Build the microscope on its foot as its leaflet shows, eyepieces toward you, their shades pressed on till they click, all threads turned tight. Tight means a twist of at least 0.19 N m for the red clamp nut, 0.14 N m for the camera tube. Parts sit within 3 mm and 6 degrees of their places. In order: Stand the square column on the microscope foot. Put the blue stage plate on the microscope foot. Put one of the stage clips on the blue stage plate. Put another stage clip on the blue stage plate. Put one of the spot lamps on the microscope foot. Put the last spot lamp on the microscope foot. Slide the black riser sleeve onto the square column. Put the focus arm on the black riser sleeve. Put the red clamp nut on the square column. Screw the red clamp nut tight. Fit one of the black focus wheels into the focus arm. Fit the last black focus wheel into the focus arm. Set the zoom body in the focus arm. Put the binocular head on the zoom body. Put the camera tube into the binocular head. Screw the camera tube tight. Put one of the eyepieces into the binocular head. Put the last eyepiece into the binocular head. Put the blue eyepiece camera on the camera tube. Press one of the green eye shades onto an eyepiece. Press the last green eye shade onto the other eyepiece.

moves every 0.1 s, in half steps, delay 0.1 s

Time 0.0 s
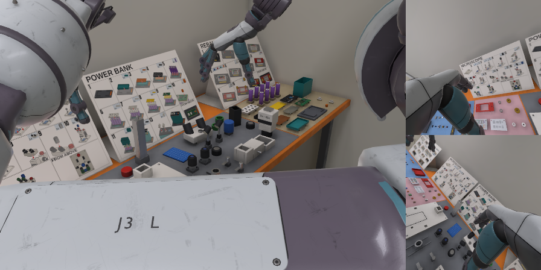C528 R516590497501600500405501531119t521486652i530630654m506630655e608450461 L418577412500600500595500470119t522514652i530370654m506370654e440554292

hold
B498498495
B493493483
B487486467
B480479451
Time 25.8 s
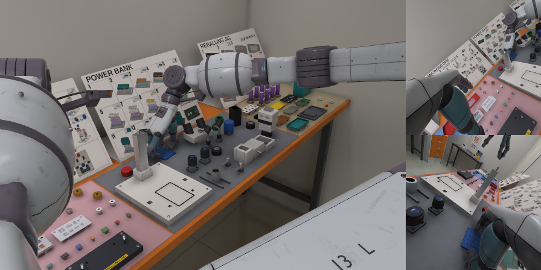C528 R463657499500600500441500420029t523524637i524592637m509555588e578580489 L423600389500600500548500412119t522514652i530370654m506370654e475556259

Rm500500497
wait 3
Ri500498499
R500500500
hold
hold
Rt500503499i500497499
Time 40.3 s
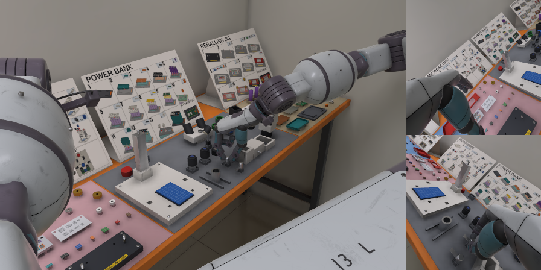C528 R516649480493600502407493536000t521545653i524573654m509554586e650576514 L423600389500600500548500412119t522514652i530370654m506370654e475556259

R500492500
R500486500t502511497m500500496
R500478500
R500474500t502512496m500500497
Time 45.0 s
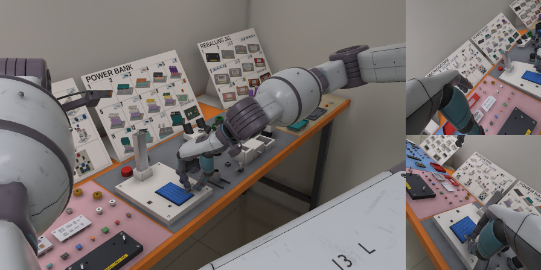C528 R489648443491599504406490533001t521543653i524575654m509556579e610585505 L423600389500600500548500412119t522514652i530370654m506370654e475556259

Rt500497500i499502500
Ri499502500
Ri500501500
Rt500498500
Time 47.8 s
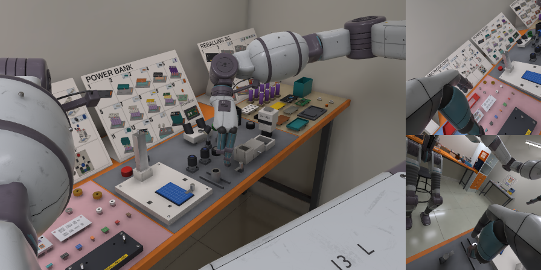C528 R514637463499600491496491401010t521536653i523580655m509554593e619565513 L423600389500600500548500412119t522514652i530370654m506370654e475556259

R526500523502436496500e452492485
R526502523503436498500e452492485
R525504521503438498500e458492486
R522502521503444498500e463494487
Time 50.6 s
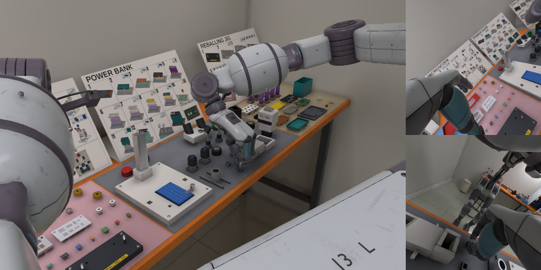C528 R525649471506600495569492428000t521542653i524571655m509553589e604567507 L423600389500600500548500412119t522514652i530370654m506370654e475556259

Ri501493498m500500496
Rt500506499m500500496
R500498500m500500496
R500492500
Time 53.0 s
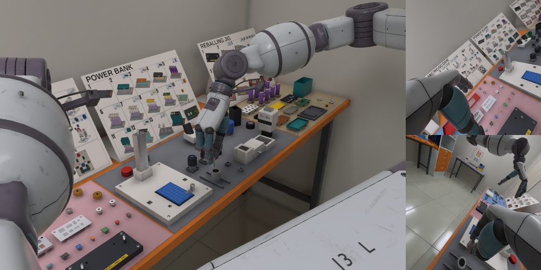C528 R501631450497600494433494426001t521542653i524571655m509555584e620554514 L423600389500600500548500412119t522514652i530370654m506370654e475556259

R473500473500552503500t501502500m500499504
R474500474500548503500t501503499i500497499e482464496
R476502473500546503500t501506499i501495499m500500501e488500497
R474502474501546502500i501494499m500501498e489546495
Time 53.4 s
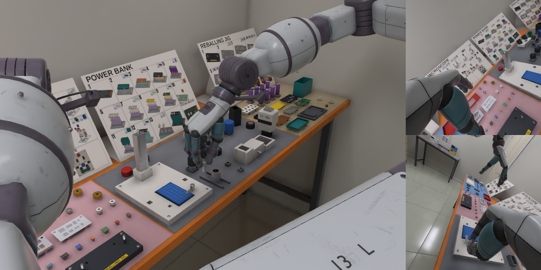C528 R495631445495600495412494453000t521542653i524572655m509554587e616547514 L423600389500600500548500412119t522514652i530370654m506370654e475556259

R473502473501550502500m500500497e489590491
R469502471501558502500t501505499m500500496e478598484
R465502468502564503500t501504499i501496499m500500498
R461498466502564503500t500503499i500497499m499500500
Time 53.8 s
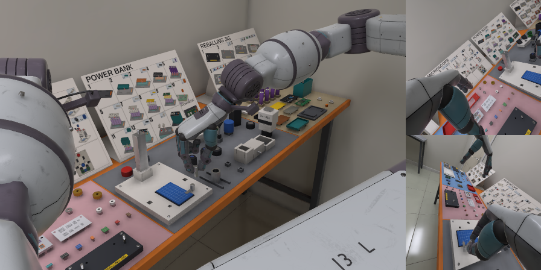C528 R490631440495600497401494485000t521542653i524571656m509554584e614560512 L423600389500600500548500412119t522514652i530370654m506370654e475556259

R463500465502564503500t500502499i500498499m500500502
R463500465503564500500m500500503e416538455
R464502464503564500500t501502500m500500504e406530447
R463500465503564500500e403526439
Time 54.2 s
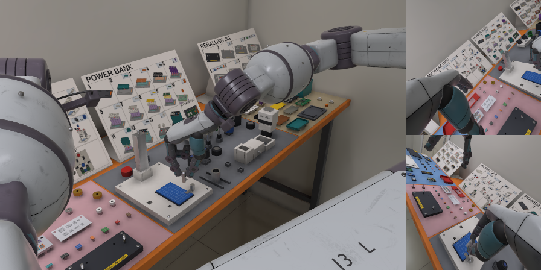C528 R482631433494600500407494535001t521541653i524572655m509554587e596572503 L423600389500600500548500412119t522514652i530370654m506370654e475556259

R466506466503562500500t501504499i501497499m500500501e405528433
R465510468504558499500m500500499e411528431
R474528474504544499500t500503499e431530441
R486548483503526500500t500503499i500497499e461532459
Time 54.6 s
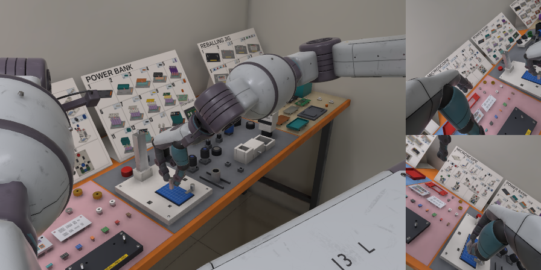C528 R475632428494600503425494566001t522542653i525572655m509554587e582576493 L423600389500600500548500412119t522514652i530370654m506370654e475556259

R494554495503512500500t500505499i500495499m500500499
R500542500t501506499m500500498
R501526502m500500497
Rt501505499m500500497
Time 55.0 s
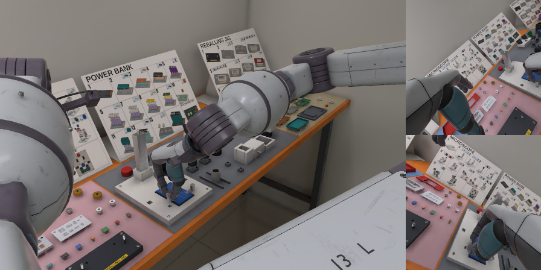C528 R474642427495600504431493572000t521542653i524572655m509554585e577583487 L423600389500600500548500412119t522514652i530370654m506370654e475556259

Rt501503499i501496499
Ri501497499m500500501
Rt500502499i500498499m500500503
R502502499502504499500m500500504
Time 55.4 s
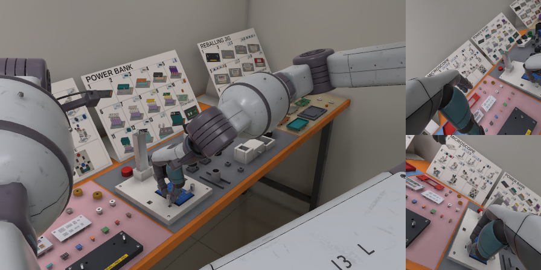C528 R474642427495600505431493572001t521542653i524572655m509554585e577583487 L423600389500600500548500412119t522514652i530370654m506370654e475556259

R500506497503512500500t501501500m500500503
R499508496503512500500t501504499i501496499
R499508498t501506499i501495499m500500499
R498506501m500500497
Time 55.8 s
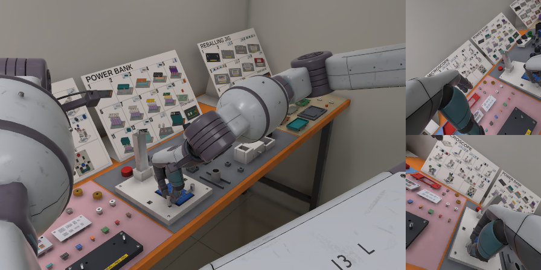C528 R474643426495600506435492576001t522542653i524571655m509554588e576584485 L423600389500600500548500412119t522514652i530370654m506370654e475556259

R501506502m500500496
R500504500500502500500t500504499
R500504500t500503499i500496499m500500499
Rt500502499i500497499m500500502
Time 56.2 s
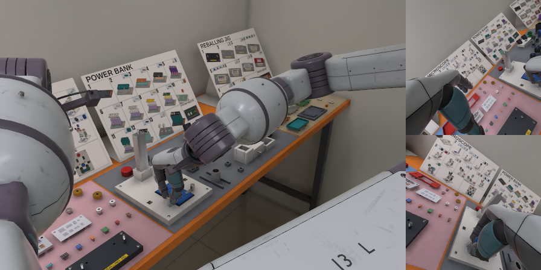C528 R474644426495600506436492576000t521542653i524572655m509554584e576585485 L423600389500600500548500412119t522514652i530370654m506370654e475556259

R500504500i500498499m500500503
R500506500t501502499m500500504
R500508500t501502500e500496500
R500508500t501504499i501496499m500500501
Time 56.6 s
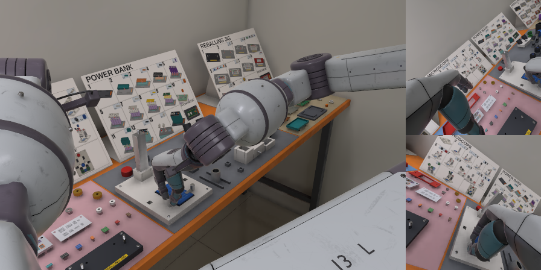C528 R474645426495600507436492576001t521542653i524572655m509554587e576586484 L423600389500600500548500412119t522514652i530370654m506370654e475556259

R500508500t501507498i501493498m500500498
R502510499m500500496
R500508500
Rt501506499m500500496
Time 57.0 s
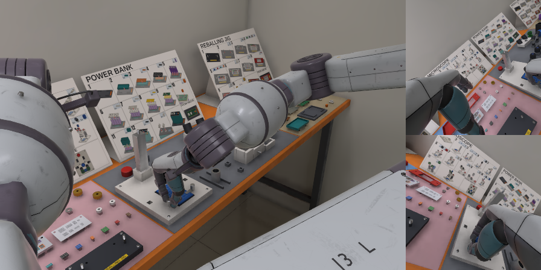C528 R474647426495600507436492576000t521542653i524571655m509554585e576586484 L423600389500600500548500412119t522514652i530370654m506370654e475556259

R500502500m500500496
hold
hold
Rt501504499i501496499m500501499
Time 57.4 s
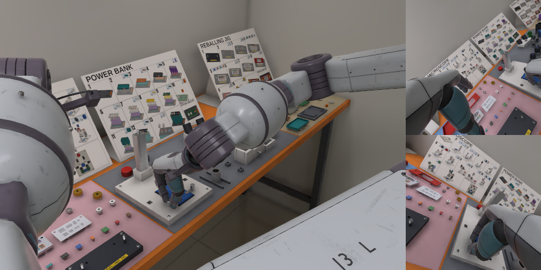C528 R474647426495600507436492576000t521542653i524571655m509555581e576586484 L423600389500600500548500412119t522514652i530370654m506370654e475556259

Rt500501500i500499500m500500501
Rt500499500i500501500
hold
Rt500499500i500501500
Rt500499500i500501500
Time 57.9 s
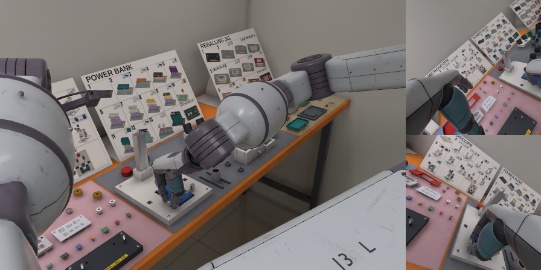C528 R474647426495600507436492576002t521541653i524573655m509555582e576586484 L423600389500600500548500412119t522514652i530370654m506370654e475556259

Rt500496500i499503500
Rt500495500i499504500
Rt500494500
hold
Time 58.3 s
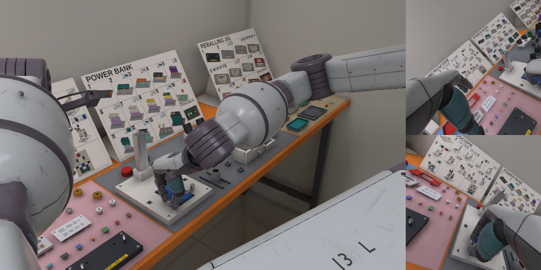C528 R474648426495600507436492576007t521538653i524576655m509555582e576586484 L423600389500600500548500412119t522514652i530370654m506370654e475556259

Rt501497500
hold
R500498500
R502482499t501500500
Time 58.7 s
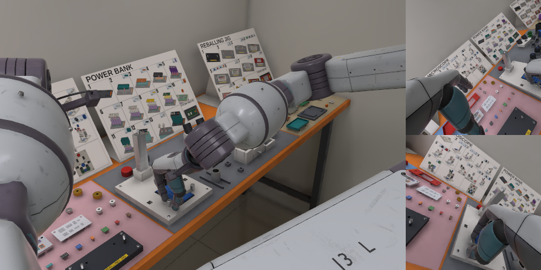C528 R474648426495600506436492576011t522535653i523577655m509555582e576586484 L423600389500600500548500412119t522514652i530370654m506370654e475556259

R503460500t500502500i500501500m500500502
R504436509t500503500m500501504e500466517
R510428527t500501500i500503499m500501505e511458529
R519444565499498498500t499496500i499506499m500501505e542462549
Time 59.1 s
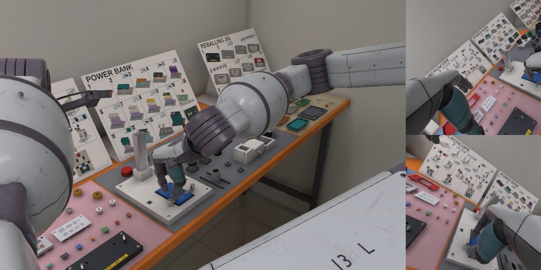C528 R476636429495600507436492576010t522536653i523578655m509555585e576580488 L423600389500600500548500412119t522514652i530370654m506370654e475556259

R529466599t499494500i499507500m500501504e570470563
R536482619499498498500m500500503e589476569
R537486621497496500500t500498500m500500502e593478564
R536488619i500501500m500500502e594478558
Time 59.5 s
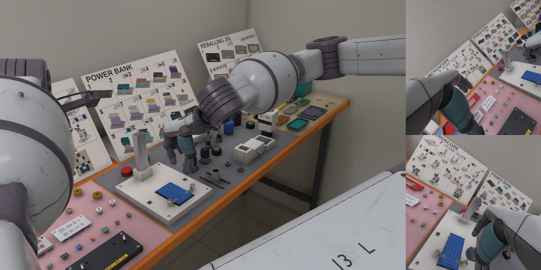C528 R482631451495600506434493575019t521531653i523585655m509556590e593575500 L423600389500600500548500412119t522514652i530370654m506370654e475556259

R537490616499498498500m500500502e592478552
R537488616500498500500e589478545
R535486618500496500500m500499501e591478541
R536488619m500499501e589480535
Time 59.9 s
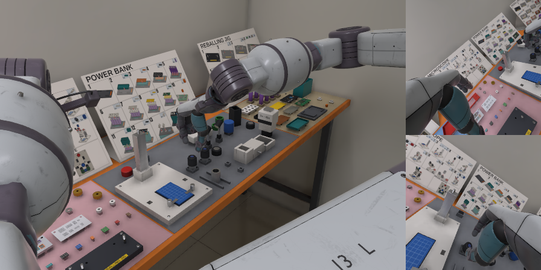C528 R490629475496600505433493574019t521531653i523585655m509555592e612570510 L423600389500600500548500412119t522514652i530370654m506370654e475556259

R535488618497498500500e585480530
R535488610497498500500e579480525
R532490603e567484518
R526494585500498500500e557488514
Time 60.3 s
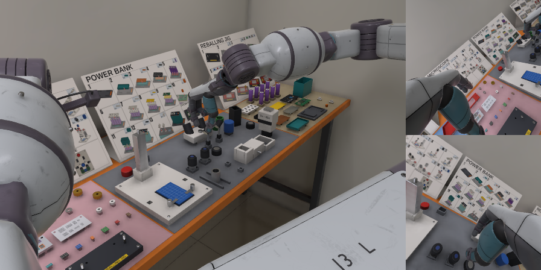C528 R498626497496600504431495573019t521531653i523585655m509555592e628566515 L423600389500600500548500412119t522514652i530370654m506370654e475556259

R520502569e543494509
R513510545e528500505
R509514526
R504510509
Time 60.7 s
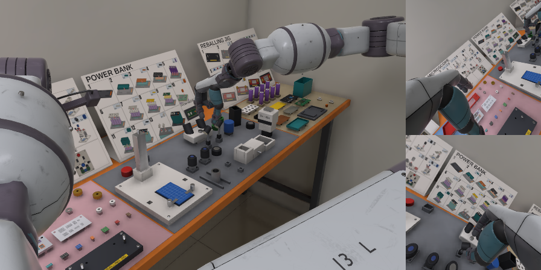C528 R501628508496600503431495572019t521531653i523585655m509555592e634566516 L423600389500600500548500412119t522514652i530370654m506370654e475556259

hold
R500500500
hold
R500504500
R499514498
